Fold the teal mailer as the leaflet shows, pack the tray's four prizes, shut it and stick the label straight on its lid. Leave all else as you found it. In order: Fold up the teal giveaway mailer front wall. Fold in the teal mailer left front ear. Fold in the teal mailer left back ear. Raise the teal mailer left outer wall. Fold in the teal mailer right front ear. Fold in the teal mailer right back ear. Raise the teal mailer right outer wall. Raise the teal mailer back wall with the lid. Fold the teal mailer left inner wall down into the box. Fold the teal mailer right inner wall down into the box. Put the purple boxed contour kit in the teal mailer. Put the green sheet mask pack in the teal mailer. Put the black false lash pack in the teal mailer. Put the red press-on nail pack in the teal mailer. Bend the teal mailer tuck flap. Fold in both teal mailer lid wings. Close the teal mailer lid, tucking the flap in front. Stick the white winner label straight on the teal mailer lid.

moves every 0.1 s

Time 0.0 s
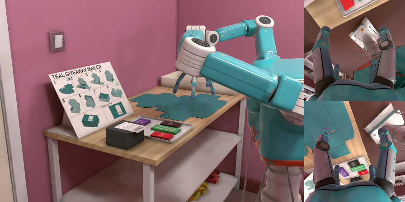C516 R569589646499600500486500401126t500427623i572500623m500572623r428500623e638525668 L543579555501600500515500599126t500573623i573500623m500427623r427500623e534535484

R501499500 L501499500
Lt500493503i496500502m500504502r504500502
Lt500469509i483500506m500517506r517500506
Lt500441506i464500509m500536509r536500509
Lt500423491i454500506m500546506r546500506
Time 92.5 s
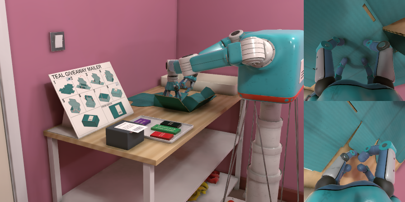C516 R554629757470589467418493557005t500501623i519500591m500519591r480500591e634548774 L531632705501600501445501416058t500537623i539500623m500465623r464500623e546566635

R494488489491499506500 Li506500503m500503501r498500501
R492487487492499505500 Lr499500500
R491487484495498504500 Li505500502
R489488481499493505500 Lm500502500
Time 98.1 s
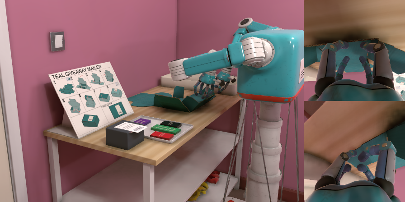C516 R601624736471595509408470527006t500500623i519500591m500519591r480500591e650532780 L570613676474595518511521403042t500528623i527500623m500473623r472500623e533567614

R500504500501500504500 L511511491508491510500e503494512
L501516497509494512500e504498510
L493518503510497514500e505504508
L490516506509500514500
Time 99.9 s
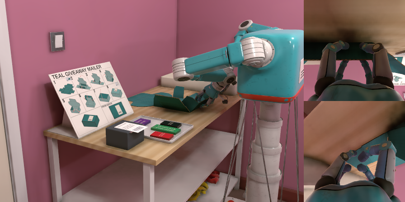C516 R601625736468594509410467527006t500500623i519500591m500519591r480500591e651533781 L567624676445577533510545411036t500524623i525500623m500475623r475500623e537569620

Lt500495500i495500500m500505500r506500500
Lt500495500r506500500
Lt500495500i495500500m500505500r506500500
Lt500495500i495500500m500505500r506500500
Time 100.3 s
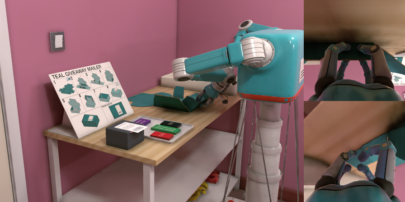C516 R601625736468594509410467527006t500500623i519500591m500519591r480500591e651533781 L567624676445577533510545411026t500518623i520500623m500479623r482500624e537569620

Lt500495500i495500500m500505500r506500500
Lt500495500i495500500m500505500r506500500
Lt500495500i495500500m500505500r506500500
Lt500495500i495500500m500505500r506500499
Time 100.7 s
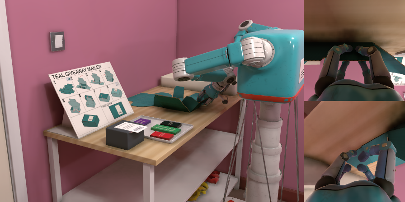C516 R601625736468594509410467527006t500500623i519500591m500519591r480500591e651533781 L567624676445577533510545411016t500513623i516500623m500484623r487500624e537569620

Lt500495500i495500500m500505500r506500499
Li495500500m500505500r506500500
Lt500500499i495500500m500505500r501500500
Li494500500m500505500
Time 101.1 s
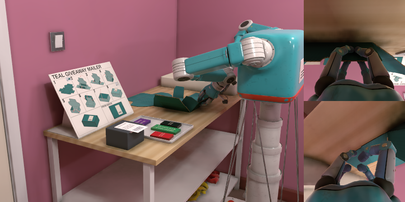C516 R601625736468594509410467527006t500500623i519500591m500519591r480500591e651533781 L568624676445577533510545411007t500510624i510500624m500490624r491500625e537569620

Lt500498499i498500499m500503499r503500498
Lt500484491i480500486m500520487r524500485
Lt500473481i466500469m500534470r538500467
Lt500468472i460500455m500539456r543500452
Lt500470474i461500457m500538458r542500454
Lr541500454
Lr541500455
hold
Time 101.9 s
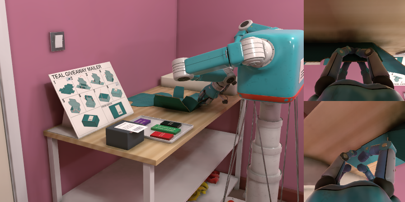C516 R601625736468594509410467527006t500500623i519500591m500519591r480500591e651533781 L568624676445577533510545411000t500507622i508500623m500493622r493500623e537569620

hold
L500494500499500499500
L499489501498500497500
R500504501501500503500 L498486502497500496500
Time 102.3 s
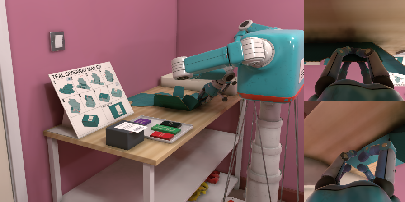C516 R601626736467594509410466527006t500500623i519500591m500519591r480500591e651533781 L567621676448579532511543410000t500507622i508500623m500493622r493500623e536567619

R499510501502500506500 L497484502497500495500
R499512501502500506500 L497484502497500495500
R499510501502500505500 L497486501497499495500
R498506501 L498489501498499496500
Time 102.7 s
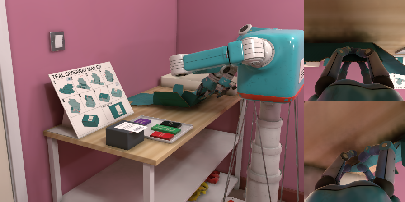C516 R600631736460591512413458526006t500500623i519500591m500519591r480500591e652540781 L566616677454585528514538408000t500507622i508500623m500493622r493500623e534563617

R497503502 L499492501499500498500
R493500504
R490499506500500501500
R488498507e494494498
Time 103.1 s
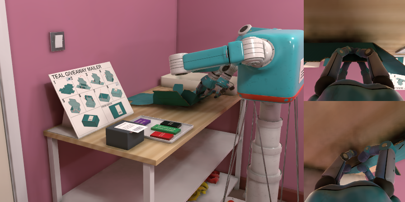C516 R596632739459591512413458526006t500500623i519500591m500519591r480500591e651541781 L566614677455585527514537408000t500507622i508500623m500493622r493500623e533562617

R489497507e494493498
R492492505502500498500 L501501499
R496488503505500497500 L502503499501500502500
R498487504508500495500 L503506498502500503500
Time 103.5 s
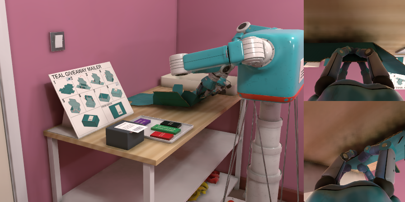C516 R593628741462591517412459524006t500500623i519500591m500519591r480500591e648536780 L566616677454584528514538409000t500507622i508500623m500493622r494500623e534563617

R499488505509499494500 L504508498502500504500
R500488507510500494500 L504510498503500504500
R501488508510500495500t500501500 L504511498503500505500
R503488508507500496500 L503511497502500505500e504505505
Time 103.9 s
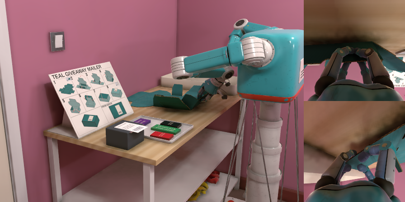C516 R593624744469591528409463518007t500499624i519500591m500519591r480500591e642532777 L567620677449580531512543410001t500507622i507500622m500493622r494500623e535567618

R505487507504500497500 L503509498502501504500
R505485506t500502499 L503507499501501503500
R503484504 L502505498500500502500t500471475i461500456m500538457
R499479498498500502500 L501504499500500502500
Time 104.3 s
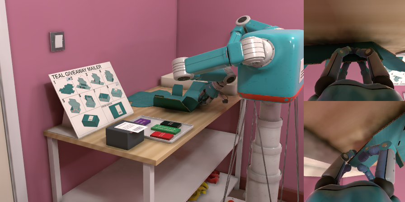C516 R595617747471591531408465517007t500499624i519500591m500519591r480500591e645527777 L568624676445577534510546412001t500507622i507500622m500493622r494500623e537568620

R495475491494500504500t500503499 L500504499
R490472484492500505500e508482498 L500503499
R487471478492500505500
R484472473492500504500
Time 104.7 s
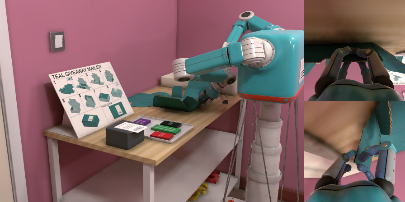C516 R591607740466591522410461521006t500500624i519500591m500519591r480500591e648520777 L568624677444576534509546412001t500507622i507500622m500493622r494500623e537569620

R481474469493500504500
R480480467493500504500
R479486466494500504500t500501499
R480492468e471498486 L500501499
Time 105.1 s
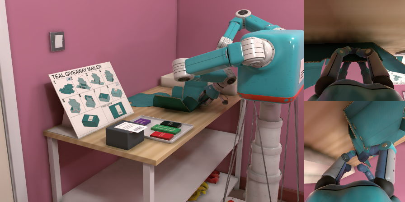C516 R581598724460591512413458525005t500501623i519500591m500519591r480500591e640517773 L568625676444576533509546411001t500507622i507500622m500493622r494500623e537569620

R482496471499500501500t500501498e469497482
R486498475
R491500483
R502499502
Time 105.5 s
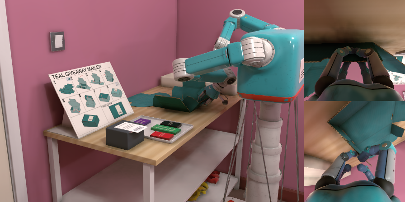C516 R576598716459591512413458525004t500501622i519500591m500519591r480500591e629517766 L568625676444576534509546411001t500507622i507500622m500493622r494500623e537569620

R513498521
R521501534 Lt500472476m499538457
R524506538
R525513538e542506520
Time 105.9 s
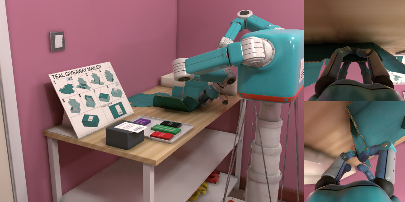C516 R583599729459591512413458525004t500502621i519500591m500519591r480500591e643518774 L568625676444576533509546411001t500507622i507500622m500493622r494500623e537569620

R522517534t500499501e536508515
R513511521t500498502
R505503507
hold
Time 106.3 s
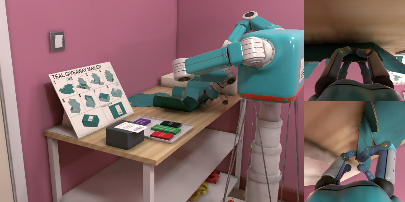C516 R589604738459591512413458525006t500500623i519500591m500519591r480500591e654520779 L568625676444576534509546411001t500507622i507500622m500493622r494500623e537569620

hold
R502506508500499499500
R506513515500497498500
R514511510498495493500
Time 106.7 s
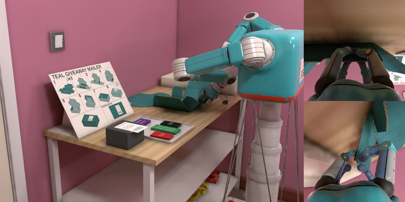C516 R590608742461591511412459523006t500500623i519500591m500519591r480500591e656522780 L568625676444576533509546411001t500507622i507500622m500493622r494500623e537569620

R521504500497494488500
R519495492496497486500
R513489489496501485500
R500482489496507487500e483483490
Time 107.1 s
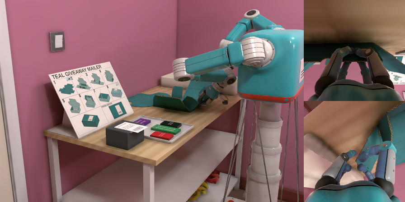C516 R599606739482598504404482523006t500500623i519500591m500519591r480500591e656518778 L568625676444576533509546411001t500507622i507500622m500493622r494500623e537569620

R489477490496512490500
R485476491497514491500 Lt499472477i461500455m499538456r540500456
R485476492497514491500
R486479492497512493500
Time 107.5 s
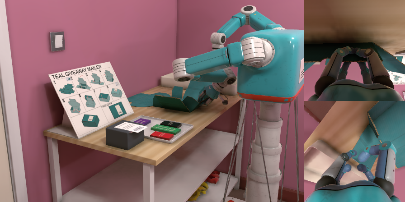C516 R592596735496600501410496543006t500500623i519500591m500519591r480500591e648511774 L568625676444576533509546411001t500507622i507500622m500493622r494500623e537569620

R488482493498510495500
R494489496499506497500
hold
hold
hold
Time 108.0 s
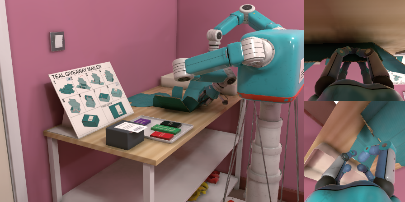C516 R590593734500600500413500549006t500500623i519500591m500519591r480500591e645510772 L568625676444576533509546411001t500507622i507500622m500493622r494500623e537569620

R500499500t500490504i503500509m500503509r497500509
Rt500466508i517500526m500517526r483500526
Rt500443504i539500532m500540532r461500532
Rt500440496i548500523m500548522r452500523
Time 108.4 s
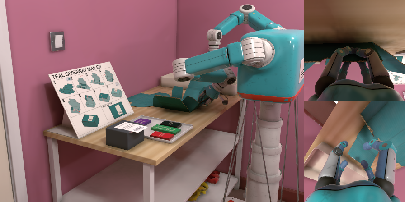C516 R590593734500600500413500549070t500459631i543500621m500543621r457500621e645510772 L568625676444576533509546411001t500507622i507500622m500493622r494500623e537569620

Rt500458492i536500509m500536508r465500509
Ri521500499m500521499r479500499
Rt500492497
Ri504500499r496500499
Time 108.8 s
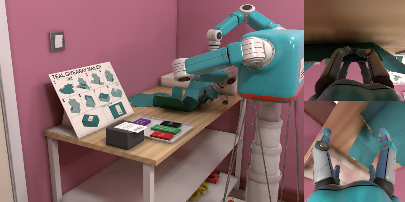C516 R590593734500600500413500549126t500428623i572500623m500572623r428500623e645510772 L568625676444576533509546411001t500507622i507500622m500493622r494500623e537569620

R499499500t500504500i496500500m500496500r504500500 Lt499472477m499538455
R491500501500504500500t500513500i488500500m500488500r512500500
R482501503499509499500m500488500
R473501506499513499500t500510499i490500499m500489499r510500499
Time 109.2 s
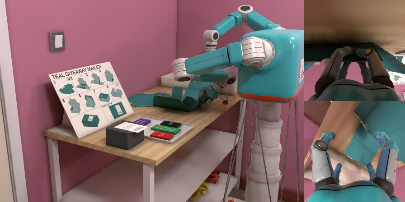C516 R584593735501600499418501557108t500439624i561500624m500561623r439500624e642511771 L568625676444576533509546411001t500507622i507500622m500493622r494500623e537569620

R468501507499515500500t500506499i489500499m500489499r510500499e478503490
R465502507499516500500t500505500i489500500m500489500r511500500e476505489
R464502507499516499500t500505500i488500500m500488500r512500500
R464502507499516499500t500506500i487500500m500487500r512500500
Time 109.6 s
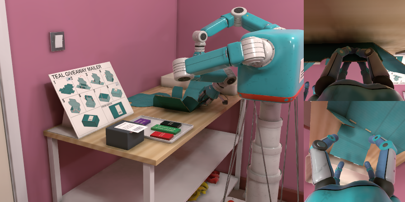C516 R571595738502600498432503573091t500445623i550500623m500550623r449500623e631514766 L568625676444576533509546411001t500507622i507500622m500493622r494500623e537569620

R464502507499517500500t500507500i488500500m500488500r512500500
R464502507499517500500t500508500i488500500m500488500r512500500
R463502507499517500500t500509500i488500500m500488500r512500500
R464504507499517500500t500509500i488500500m500488500r512500500 Lt499473478i461500454m499539455
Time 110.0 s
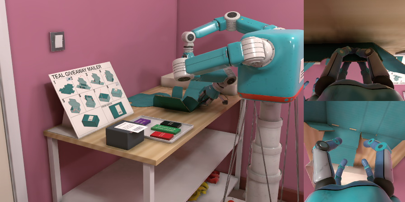C516 R552596741501600495456505590065t500456623i535500623m500534623r465500623e621520760 L568625676444576533509546411001t500507622i507500622m500493622r494500623e537569620

R466507507499516500500t500512500i495500500m500495500r505500500
R472517505499513500500t500512500i495500500m500495500r505500500e477521481
R479526503500509500500t500512500r503500500
R489531501500505501500t500507498i486500496m500486496r514500496 Lt499473478m499539455r540501457
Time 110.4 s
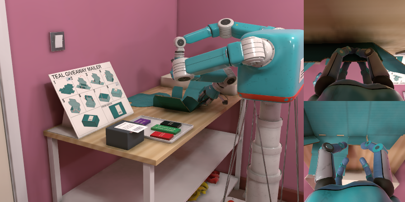C516 R541606743501600494473506596045t500470623i528500623m500528623r471500623e610530752 L568625676444576533509546411001t500507622i507500622m500493622r494500623e537569620

R497533499500502501500t500502500i499500500m500499500r502500500 Lt499473478m499539455
R500531499t500508498i489500497m500489497r511500497 Lt499473478m499539455
R500526498t500501501i505500502m500505502r495500502 Lt499473478m499539455
R500520498r496500501 Lt499473478m499539455
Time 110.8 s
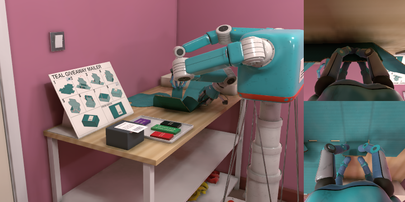C516 R541619742501600493474507596034t500474622i523500622m500522622r477500622e608539750 L568625676444576533509546411001t500507622i507500622m500493622r494500623e537569620

R501515499 Lt499473478m499539455
R501507499 Lt499473478m499539455
Lt499473478m499539455
R500499500m500501500 Lt499473479m499539455
Lt499473479m499539455
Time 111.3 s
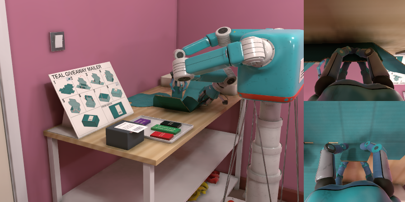C516 R541622742500600494473506596041t500473623i527500623m500527623r473500623e608542750 L568625676444576533509546411001t500507622i507500622m500493622r494500623e537569620

Rt500504500i495500500m500495500r504500500 Lt499473479m499539455
Rt500505500 Lt499473478m499539454
Rt500505500i494500500m500495500r504500500 Lt499473478m499539454r540501457
Rt500505500i494500500m500494500r505500500 Lt499473478m499539454r540501457
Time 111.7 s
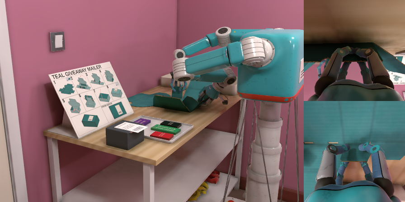C516 R541622742500600494473506596032t500477623i522500623m500523623r476500623e608542750 L568625676444576533509546411001t500507622i507500622m500493622r494500623e537569620

Rt500505500i494500500m500494500 Lt499473478m499539454r540501457
Rt500505500i494500500m500494500r505500500 Lt499473478m499539454r540501457
Rt500505500i494500500m500494500r505500500 Lt499473478m499539454r540501457
Rt500505500i494500500m500494500r505500500 Lt499473478m499539454r540501457
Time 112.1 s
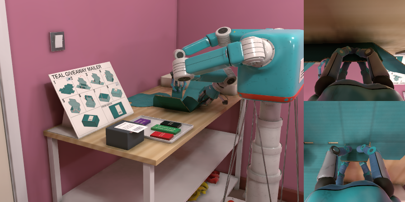C516 R541622742500600494473506596021t500483623i517500624m500517624r481500623e608542750 L568625676444576533509546411001t500507622i507500622m500493622r494500623e537569620

Rt500505500i494500500m500494500r505500500 Lt499473478m499539454r540501457
Rt500505500i494500499m500494499r505500500 Lt499473478i461501453m499539454r540501457
Rt500505500i494500499m500494499r505500500 Lt499473478m499539454r540501457
Rt500505500i494500500m500494500r505500500 Lt499473478m499539454r540501457
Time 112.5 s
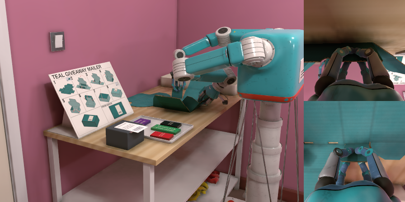C516 R540622742500600494473506596008t500489623i510500624m500510623r487500623e608542750 L568625676444576533509546411001t500507622i507500622m500493622r494500623e537569620

Rt500505500i499500500m500499500r505500500 Lt499473478m499539454r540501457
Rt500502500r505500500 Lt499473478m499539454r540501457
Rt500500499m500500499 Lt499473478m498539454r540501457
Rt500513491i479500487m500478487r518500488 Lt499473479m498539454r540501457
Rt500525481i464500470m500464470r532500472 Lt499473479m498539454r540501457
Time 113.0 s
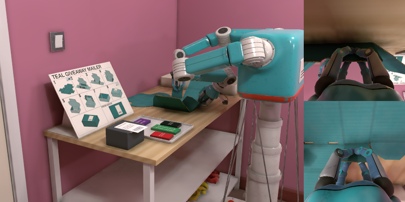C516 R541622742500600494473506596002t500492622i508500623m500508623r492500623e608542750 L568625676444576533509546411001t500507622i507500622m500493622r494500623e537569620

Rt500532472i458500454m500458455r539500456 Lt499473478m498539453r540501457
Rt500530474i459500456m500460457r538500460 L500500500499500498500t499473478i461501453m498539453r540501457
Rr537500460 L497499501496500493500t499473478i461501453m498539453r540501457
R501498500501500501500 L494498503494500488500t499473478i461501453m498539453r540501457
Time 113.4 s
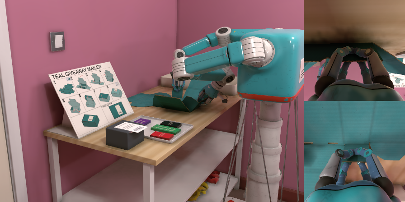C516 R541622742500600494473506596000t500494622i507500623m500507622r493500622e608542750 L567624677449580531512542410001t500507622i507500622m500493622r494500623e536568619

R502496496505500506500e504484506 L493498503493500486500t499473478i461501453m498539453r540501457
R505494492508500511500e508471509 L493499504492500486500t499473478i461501453m498539453r540501457e496497492
R508494491509500513500 L492500504492500486500t499473478i461501453m498539453r540501457e494493491
R509495492509501514500 L492500503492500485500t499473478i461501453m498539453r540501457
